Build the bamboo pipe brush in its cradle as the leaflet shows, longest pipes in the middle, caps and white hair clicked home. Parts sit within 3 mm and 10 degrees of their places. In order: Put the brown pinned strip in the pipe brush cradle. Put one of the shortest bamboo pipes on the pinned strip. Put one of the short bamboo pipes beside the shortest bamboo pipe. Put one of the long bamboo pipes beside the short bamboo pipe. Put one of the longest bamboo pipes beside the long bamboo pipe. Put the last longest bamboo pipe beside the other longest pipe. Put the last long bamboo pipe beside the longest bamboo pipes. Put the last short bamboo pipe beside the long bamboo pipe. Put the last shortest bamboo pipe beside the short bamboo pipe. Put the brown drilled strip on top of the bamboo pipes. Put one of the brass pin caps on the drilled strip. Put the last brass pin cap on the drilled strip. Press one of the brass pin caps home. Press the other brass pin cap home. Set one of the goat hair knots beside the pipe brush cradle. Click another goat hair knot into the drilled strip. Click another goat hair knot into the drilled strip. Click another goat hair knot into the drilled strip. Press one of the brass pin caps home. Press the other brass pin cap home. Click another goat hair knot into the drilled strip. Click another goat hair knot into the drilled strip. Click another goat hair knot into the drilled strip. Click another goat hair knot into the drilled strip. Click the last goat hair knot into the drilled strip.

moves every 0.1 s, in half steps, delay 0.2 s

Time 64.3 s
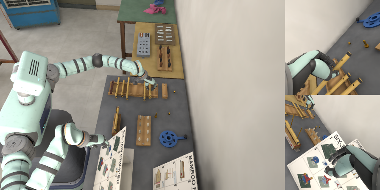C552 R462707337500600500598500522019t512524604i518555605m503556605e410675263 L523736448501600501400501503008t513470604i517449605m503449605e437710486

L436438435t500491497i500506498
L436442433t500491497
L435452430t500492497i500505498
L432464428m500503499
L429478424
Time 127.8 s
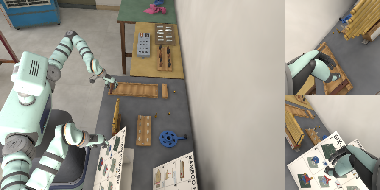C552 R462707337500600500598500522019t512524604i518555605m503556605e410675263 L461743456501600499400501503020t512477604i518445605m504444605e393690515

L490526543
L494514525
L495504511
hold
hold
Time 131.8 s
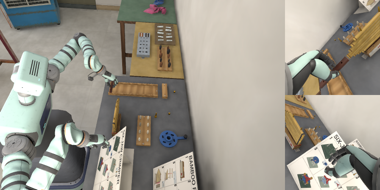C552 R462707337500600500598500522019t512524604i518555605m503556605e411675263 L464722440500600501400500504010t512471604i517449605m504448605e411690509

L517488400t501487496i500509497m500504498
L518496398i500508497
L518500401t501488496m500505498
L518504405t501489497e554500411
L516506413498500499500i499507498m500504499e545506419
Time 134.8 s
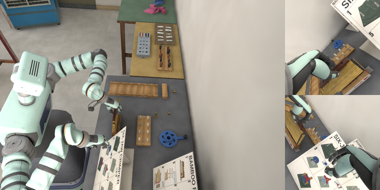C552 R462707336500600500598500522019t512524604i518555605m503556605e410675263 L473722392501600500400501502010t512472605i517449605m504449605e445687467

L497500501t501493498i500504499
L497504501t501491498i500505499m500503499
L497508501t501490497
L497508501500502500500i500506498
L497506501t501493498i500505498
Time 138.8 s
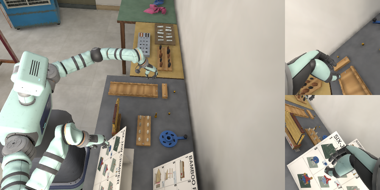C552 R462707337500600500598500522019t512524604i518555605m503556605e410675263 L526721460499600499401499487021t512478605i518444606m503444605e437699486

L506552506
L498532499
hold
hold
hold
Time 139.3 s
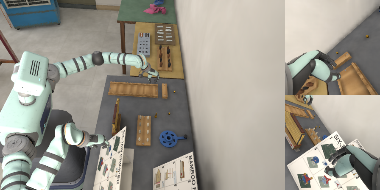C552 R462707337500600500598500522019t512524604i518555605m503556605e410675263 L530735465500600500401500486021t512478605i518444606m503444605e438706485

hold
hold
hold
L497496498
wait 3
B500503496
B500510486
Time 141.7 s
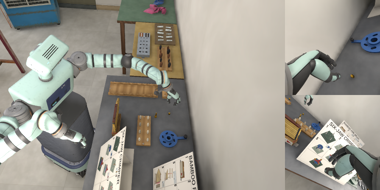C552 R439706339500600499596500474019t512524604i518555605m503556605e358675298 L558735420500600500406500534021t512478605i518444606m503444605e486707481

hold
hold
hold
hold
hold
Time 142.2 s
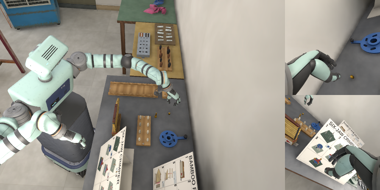C552 R439707338500600500597500474019t512524604i518555605m503556605e359675297 L558735420500600500406500534021t512478605i518444606m503444605e486707481

L497518501
L496542502
L498560503
L499568502
L497558501500498500500
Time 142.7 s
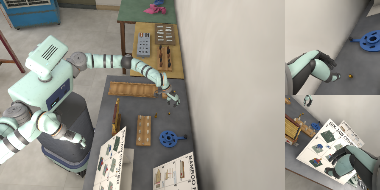C552 R439707338500600500597500474019t512524604i518555605m503556605e359675297 L558739420500600500406500534021t512478605i518444606m503444605e486709482

L497540501
L497520501
hold
hold
hold
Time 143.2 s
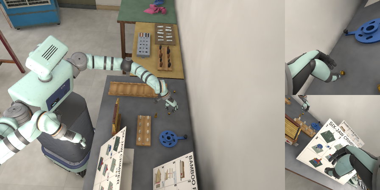C552 R439707338500600500597500474019t512524604i518555605m503556605e359675297 L558753420500600500406500533021t512478605i518444606m503444605e485716482

L498516503498500499500
L498534503
L498536503
L498530503
L497518501
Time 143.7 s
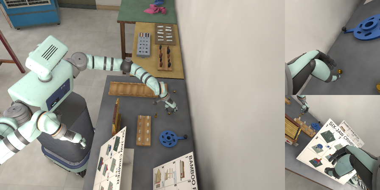C552 R439707338500600500597500474019t512524604i518555605m503556605e359675297 L558758420500600500406500533021t512478605i518444606m503444605e485718483

hold
hold
hold
Lt501493500i500506500m500505500
hold
Lt500493500i500506500m500505500
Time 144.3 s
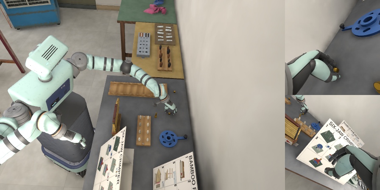C552 R439707338500600500597500474019t512524604i518555605m503556605e359675297 L558762420500600500406500533021t512478605i518444606m503444605e485720483

Lt500493500i500506500m500506500
Lm500505500
Lt500499499i499501499m500506500
Lm500506500
Lt501490497i499508498m500502499
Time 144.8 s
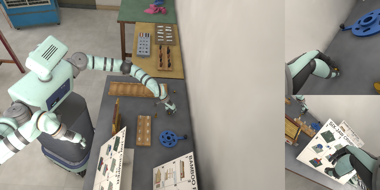C552 R439707338500600500597500474019t512524604i518555605m503556605e359675297 L558762420500600500406500533007t512471606i518451607m503452606e485720483

Lt502483495i499512497m500502498
Lt501482495
L496484502t501484495
L496464502m501503498
L488442497500502500500i499513495m501504497
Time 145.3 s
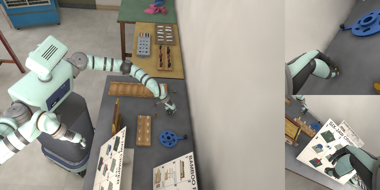C552 R439707338500600500597500474019t512524604i518555605m503556605e359675297 L558762420500600500406500533004t512469605i518451607m503453606e485720483

L469426490500506500500
L445428478500512500500t503485495m500505498
L424444470499516502500t504483494i499514495
L413456466499520502500t504481493i499514494m500506498e498480518
L409460465502520501500i500515494
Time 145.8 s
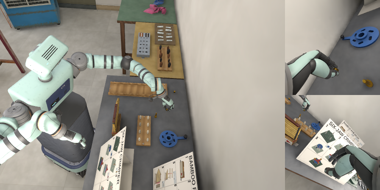C552 R439707338500600500597500474019t512524604i518555605m503556605e359675297 L552748417501600500407501537004t511469605i517451606m503453605e485714486

L407460464502520501500i500515494
L407460464499520502500
L410460464499520502500
L408462462501520503500
L405460463501522503500
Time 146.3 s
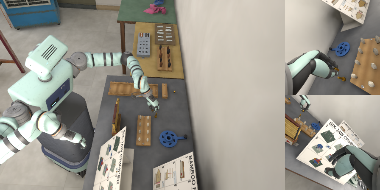C552 R439707338500600500597500474019t512524604i518555605m503556605e359675297 L525736407502600500417502555002t511468605i519452606m503454605e485709491

L407460464501522503500
L408460462499520502500
L408460462499520502500
L407460464501520503500t506482493m501503498
L408460462501520503500
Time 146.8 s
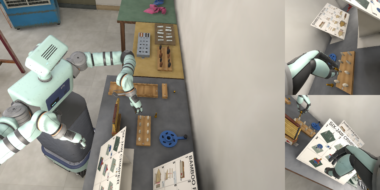C552 R439707338500600500597500474019t512524604i518555605m503556605e359675297 L503727398501600500427501569002t511468605i519452606m503454605e486703487

L410460464499520502500
L413462466499520502500
L431478474499516502500
L457502486500510500500
L480510495
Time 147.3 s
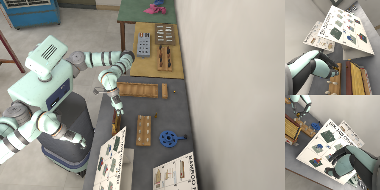C552 R439707338500600500597500474019t512524604i518555605m503556605e359675297 L476716387501600499443501582002t511468605i519451606m503454605e486694476

L493504500499502502500
hold
hold
hold
Lt506487495i497512495m500502499
L499498502
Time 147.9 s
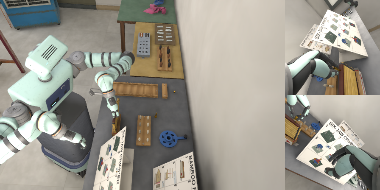C552 R439707338500600500597500474019t512524604i518555605m503556605e359675297 L472718386500600499445501584002t511468605i519451606m503454605e486694473

L501498503
Lt504487496i499514495m501501500
hold
Lt501486495i500516494
hold
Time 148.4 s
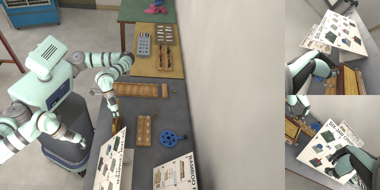C552 R439707338500600500597500474019t512524604i518555605m503556605e359675297 L473718386500600499445501584003t515468605i517450607m503455604e486694473

L497500501t500485495i498516494
L497504498502500501500
L497506498t502485495m500502499
L496506500t503484494
L497508501
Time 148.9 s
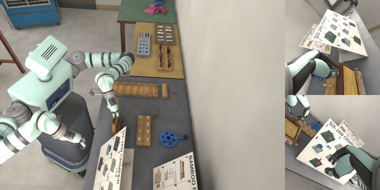C552 R439707338500600500597500474019t512524604i518555605m503556605e359675297 L473719386500600500445500584004t513469605i519451606m504454605e486695472

L499508502
L498504503
hold
hold
Lt502488496i499511496m500502499
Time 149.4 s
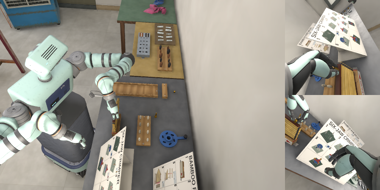C552 R439707338500600500597500474019t512524604i518555605m503556605e359675297 L472722385500600500445500584003t513468605i518451607m503454605e487696472

L499498502t501496499i500504499m500501500
Lt500501500i500499500m500499500
Lt500501500m500498500
Lt500502500i499498500m500497500
Lt500502500i499498500m500497500
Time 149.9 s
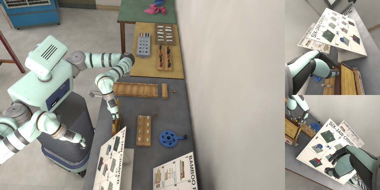C552 R439707338500600500597500474019t512524604i518555605m503556605e359675297 L472722385500600500445500584005t513469605i519449607m503454605e487696472

Lt500506499i500495499m500494500
Lt500508499i500494499m500491500
Lt500506499i500496499m500493500
Li500499499m500497500
L498492503
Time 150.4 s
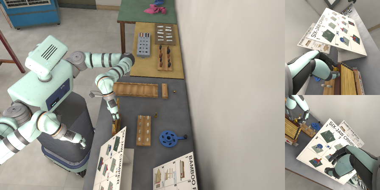C552 R439707338500600500597500474019t512524604i518555605m503556605e359675297 L472722385500600500445500584016t513475605i518445606m503447605e487696472

L503474507500498500500
L512462515500496500500
L537480535499492497500e500502535
L563504558498486496500e499524563
L577520570498482496500e493530576
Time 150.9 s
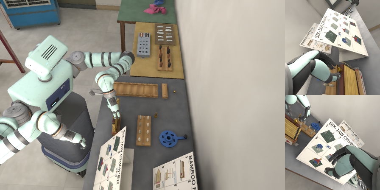C552 R439707338500600500597500474019t512524604i518555605m503556605e359675297 L474718387500600500444499583021t513478604i518444605m503444605e486693474

L577524573498482496500e488528577
L576526572498482496500e484526572
L575526569499480497500e482524564
L578524569500480496500
L579524570499482495500
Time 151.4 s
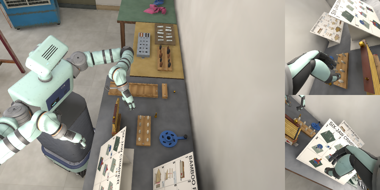C552 R439707338500600500597500474019t512524604i518555605m503556605e359675297 L494723404503600498432503573022t513478604i518444605m503444605e484700494

L577526570498482496500
L577526570498482496500
L577526570499482495500
L577524570500480496500
L575524569498480496500
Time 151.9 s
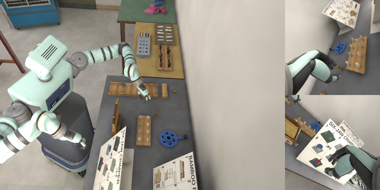C552 R439707338500600500597500474019t512524604i518555605m503556605e359675297 L516730423506600497420507560022t513478604i518444605m503444605e478704509

L576524568498482496500
L576524568499482495500
L576524568499482495500
L576524568498480496500
L577524570498480496500
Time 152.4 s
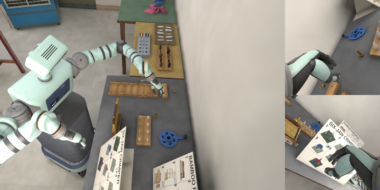C552 R439707338500600500597500474019t512524604i518555605m503556605e359675297 L538738442509599497411510545022t513478604i518444605m503444605e474706516

L576526568499482495500
L574524567499482495500
L572524563499482495500
L566524557499484495500
L543526538499488497500
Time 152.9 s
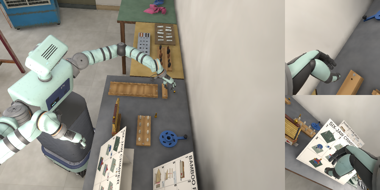C552 R439707338500600500597500474019t512524604i518555605m503556605e359675297 L558745459512599497406513531022t513478604i518444605m503444605e474711515

L520528517
L505516503501498498500
hold
L497496498
hold
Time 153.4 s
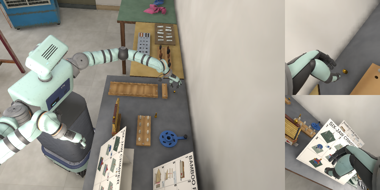C552 R439707338500600500597500474019t512524604i518555605m503556605e359675297 L571753470514599497403515521022t513478604i518444605m503444605e476715511

hold
hold
L498496496
hold
L497494498
hold
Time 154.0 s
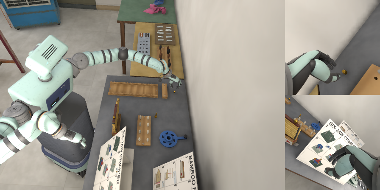C552 R439707338500600500597500474019t512524604i518555605m503556605e359675297 L571753469515599497403515520022t513478604i518444605m503444605e476715510

hold
hold
L499516495
L502536489499500497500
L502540492
L499534497
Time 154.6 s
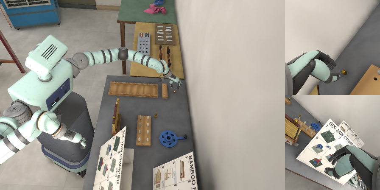C552 R439707338500600500597500474019t512524604i518555605m503556605e359675297 L571754469515599497403515520022t513478604i518444605m503444605e476716510

L496518500
L496502500
hold
hold
Lt500498500i500502500m500502500
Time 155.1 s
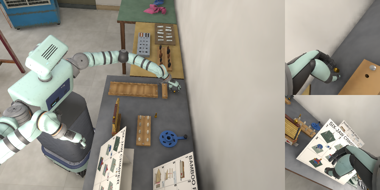C552 R439707338500600500597500474019t512524604i518555605m503556605e359675297 L572762468516599497403516520021t513478604i518444605m503444605e476720509

Lt500496500i500504500m500505500
hold
Lt500496500i500504500m500505500
Lt500497500i500504500m500505500
L497496501t500497500i500504500m500505500
Lt500497500i500504500m500505500
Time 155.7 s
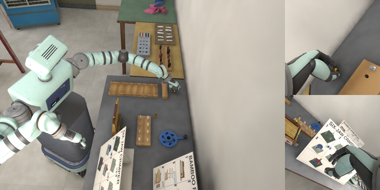C552 R439707338500600500597500474019t512524604i518555605m503556605e359675297 L572762467516599497403516520012t513473604i518448605m503449605e476720509

Lt500496500i500505500m500505500
Lt500499500i499501500m500501500
Lt500494498i499504498m500501499
Lt501488495i499508496m501503497
Lt502484494i499510496m501504497
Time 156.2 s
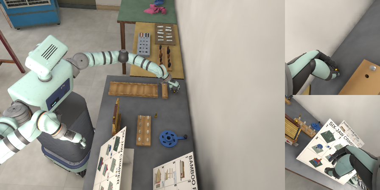C552 R439707338500600500597500474019t512524604i518555605m503556605e359675297 L572762467516599497403516520007t513472605i518451606m503454606e476720509

L497492501
L497474501i499510496m500505498
L495452497t501486495
L478434486500504500500
L456428476500510500500
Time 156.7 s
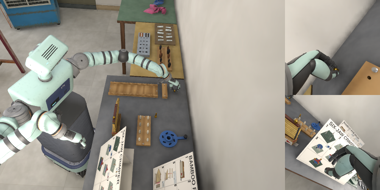C552 R439707338500600500597500474019t512524604i518555605m503556605e359675297 L572759467516599497403516520005t513470604i517452605m504454605e476719509

L436440463500514500500
L422456452499518502500
L416466446499520502500
L414468445499520502500
L414468445499520502500
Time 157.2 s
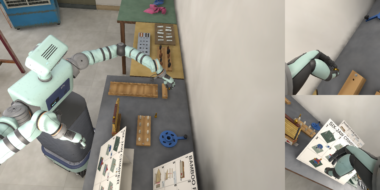C552 R439707338500600500597500474019t512524604i518555605m503556605e359675297 L559745459516599495406517530004t513470604i517452605m503455605e473711516

L413468447501520503500
L411468446501520503500
L413466447499520502500
L413466447499520502500
L414466445499520502500
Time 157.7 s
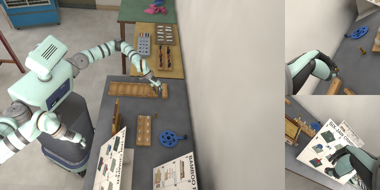C552 R439707338500600500597500474019t512524604i518555605m503556605e359675297 L536737445515599493413516546004t513470604i517452605m503455605e469705522

L414468445499520502500
L414468445499520502500
L414468445499520502500
L414466445499520502500
L414466445499520502500
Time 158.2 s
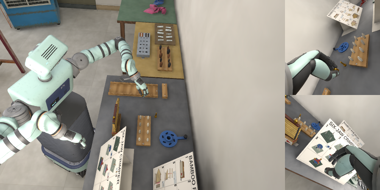C552 R439707338500600500597500474019t512524604i518555605m503556605e359675297 L510728429513599490424516563004t513470604i517452605m503455605e470702520

L414468445499520502500
L414468445501522503500
L413466447502522501500
L418468450500518500500
L427474455499516502500
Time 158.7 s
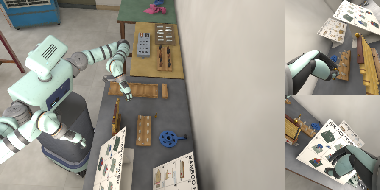C552 R439707338500600500597500474019t512524604i518555605m503556605e359675297 L489721415511599488436516575004t513470604i517452605m503455605e477700510

L447492468499512502500
L471510482499508502500
L487512494
hold
Lt500486495m500503499
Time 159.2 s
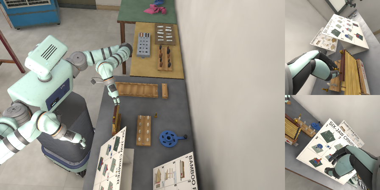C552 R439707338500600500597500474019t512524604i518555605m503556605e359675297 L473718405509599487446515583004t513470604i517452605m503455605e483697498

hold
hold
hold
hold
L500498504
